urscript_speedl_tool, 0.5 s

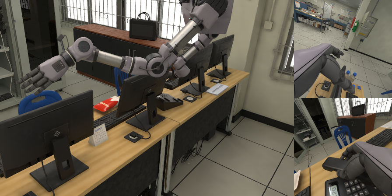R 123 748 1852, -73 68 -6, -5 4 100, 35, tips 15 25 124, 23 74 125, 5 74 125, -13 73 121, -33 70 109. L -415 384 937, -79 59 15, 19 0 98, 96, tips 15 12 123, 26 -105 124, 5 -106 125, -16 -106 122, -40 -102 103. Base. Camera 894, 2 43 90, 100 -4 0

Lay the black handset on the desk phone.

speedl(in_tool([-0.125, -0.119, -0.095, 0.14, 0.04, -0.13]), a=5) # right
rq_move(202) # right
set_thumb([0.000, 0.000, 0.000]) # right
set_index([0.000, 0.000, 0.000]) # right
set_middle([0.000, 0.000, 0.000]) # right
set_ring([0.000, 0.000, 0.000]) # right
set_little([0.000, 0.000, 0.000]) # right
speedl(in_tool([0.000, 0.000, 0.000, 0.00, 0.00, 0.00]), a=5) # left
rq_move(0) # left
set_thumb([0.000, 0.000, 0.000]) # left
set_index([0.000, 0.000, 0.000]) # left
set_middle([0.000, 0.000, 0.000]) # left
set_ring([0.000, 0.000, 0.000]) # left
set_little([0.000, 0.000, 0.000]) # left
set_base([0.000, 0.000, 0.000])
